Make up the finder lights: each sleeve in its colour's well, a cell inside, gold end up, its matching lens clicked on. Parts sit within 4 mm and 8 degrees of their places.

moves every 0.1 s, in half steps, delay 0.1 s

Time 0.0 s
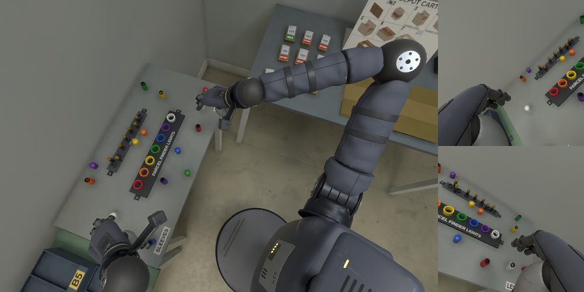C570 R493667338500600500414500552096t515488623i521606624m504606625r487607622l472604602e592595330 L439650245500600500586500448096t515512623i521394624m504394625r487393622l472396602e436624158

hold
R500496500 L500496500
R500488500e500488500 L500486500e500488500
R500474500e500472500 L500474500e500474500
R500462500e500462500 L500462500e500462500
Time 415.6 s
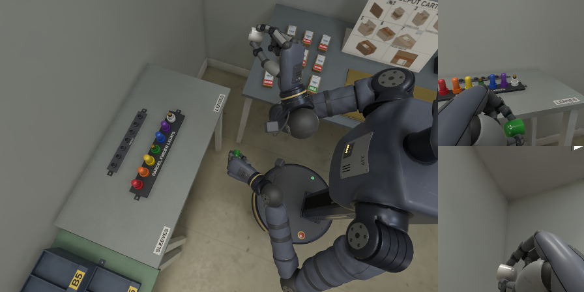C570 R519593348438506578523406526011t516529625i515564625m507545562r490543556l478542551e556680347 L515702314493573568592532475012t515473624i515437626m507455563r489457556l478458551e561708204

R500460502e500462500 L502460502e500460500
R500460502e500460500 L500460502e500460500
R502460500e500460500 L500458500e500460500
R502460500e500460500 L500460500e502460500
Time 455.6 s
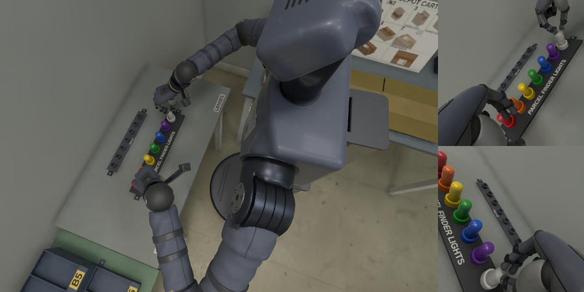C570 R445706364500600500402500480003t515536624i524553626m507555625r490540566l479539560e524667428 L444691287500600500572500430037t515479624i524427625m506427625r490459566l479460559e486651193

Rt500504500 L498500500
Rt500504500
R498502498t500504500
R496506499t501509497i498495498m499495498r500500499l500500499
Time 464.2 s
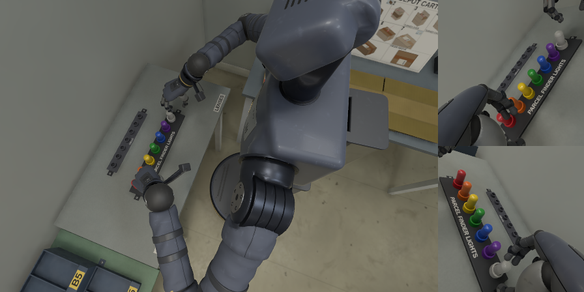C570 R460693360500600500404500474036t515522624i524572626m507573625r490540566l478539559e527662433 L444691287500600500572500430037t515479624i524427625m506427625r490459566l479460559e486651193

R516508496
hold
hold
hold
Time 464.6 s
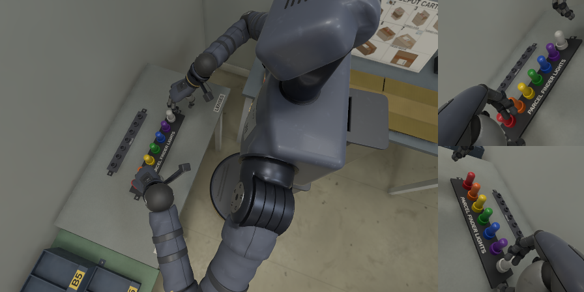C570 R463693359500600500404500473036t515522624i524572626m507573625r490540566l478539559e529662433 L444691287500600500572500430037t515479624i524427625m506427625r490459566l479460559e486651193

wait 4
R502500500
hold
hold
hold
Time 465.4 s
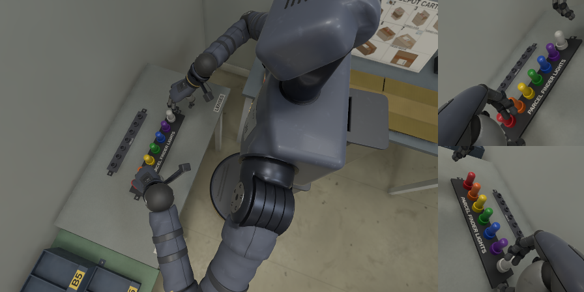C570 R463693359500600500404500473036t515522624i524572626m507573625r490540566l478539559e529662433 L444691287500600500572500430037t515479624i524427625m506427625r490459566l479460559e486651193

hold
hold
hold
hold
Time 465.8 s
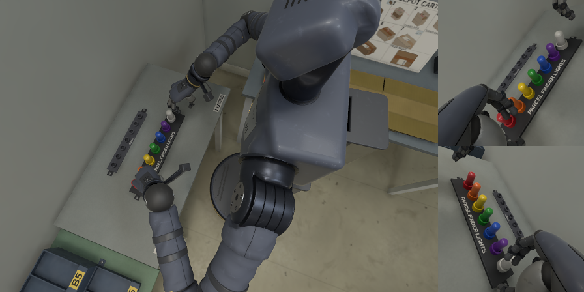C570 R463693359500600500404500473036t515522624i524572626m507573625r490540566l478539559e529662433 L444691287500600500572500430037t515479624i524427625m506427625r490459566l479460559e486651193

done
